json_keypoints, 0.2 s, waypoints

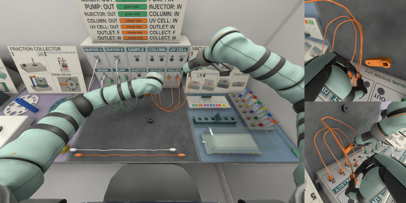R 546 -178 1099, 71 -28 -65, 0 92 -40, 4, tips 15 27 91, 15 49 91, 6 38 52. L 573 3 972, 79 44 -42, -9 77 63, 4, tips 17 -25 91, 16 -46 92, 6 -38 53. Base. Head 0 46. Camera 124 -2 1390, 62 0 -78, 0 -100 0
{"right": {"points": [461.6, -144.2, 1176.6, 546.5, -188.6, 1103.3, 546.4, -166.9, 1093.9], "thumb": [15.0, 26.9, 90.7], "index": [15.3, 48.5, 91.3], "middle": [5.7, 37.8, 52.2]}, "left": {"points": [478.0, -50.2, 1022.5, 571.8, 12.1, 979.3, 574.0, -6.7, 963.8], "thumb": [17.4, -24.8, 91.4], "index": [16.4, -45.6, 92.1], "middle": [5.6, -38.1, 52.9]}, "base": [0.0, 0.0, 0.000], "head": [0.001, 0.802]}

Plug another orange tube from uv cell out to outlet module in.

{"right": {"points": [462.9, -140.6, 1176.6, 547.8, -183.4, 1102.6, 547.7, -165.1, 1094.6], "thumb": [15.4, 34.1, 87.6], "index": [16.5, 41.5, 87.6], "middle": [5.6, 37.8, 52.5]}, "left": {"points": [514.9, -45.8, 998.8, 607.2, 10.4, 945.8, 608.3, -5.9, 934.3], "thumb": [18.3, -40.4, 82.9], "index": [18.2, -32.7, 83.5], "middle": [5.6, -38.1, 53.0]}, "base": [-0.1, 0.0, 0.000]}
